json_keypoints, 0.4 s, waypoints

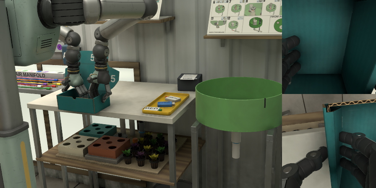R 434 -93 873, 0 9 -100, 1 100 9, 13, tips 0 -8 143, 23 22 145, 0 22 146, -23 22 145. L 455 86 845, 0 9 -100, 0 100 9, 87, tips 0 53 145, 23 -51 147, 0 -52 147, -23 -52 147. Base. Camera -975 -1035 1371, 85 44 -28, 44 -89 -6
{"right": {"points": [434.1, -103.1, 992.5, 433.6, -109.1, 871.5, 434.0, -76.6, 874.3], "thumb": [0.0, -8.4, 143.3], "index": [23.0, 21.8, 145.5], "middle": [0.0, 22.0, 145.6], "ring": [-23.0, 22.1, 145.3]}, "left": {"points": [454.9, 74.9, 964.6, 455.3, 139.0, 849.9, 454.9, 32.5, 840.3], "thumb": [0.0, 53.1, 144.9], "index": [23.0, -51.0, 146.7], "middle": [0.0, -51.6, 146.6], "ring": [-23.0, -52.4, 146.6]}, "base": [0.0, 0.0, 0.000]}

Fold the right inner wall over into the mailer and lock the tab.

{"right": {"points": [434.9, -107.9, 992.1, 434.5, -102.1, 871.8, 434.8, -82.2, 874.4], "thumb": [0.0, 16.2, 128.7], "index": [23.0, 10.2, 142.4], "middle": [0.0, 10.4, 142.6], "ring": [-23.0, 10.5, 142.3]}, "left": {"points": [454.4, 73.3, 953.5, 454.3, 142.8, 841.8, 454.2, 36.2, 827.3], "thumb": [0.0, 53.6, 144.8], "index": [23.0, -54.8, 146.8], "middle": [0.0, -52.2, 146.7], "ring": [-23.0, -48.8, 147.6]}, "base": [0.0, 0.1, 0.000]}
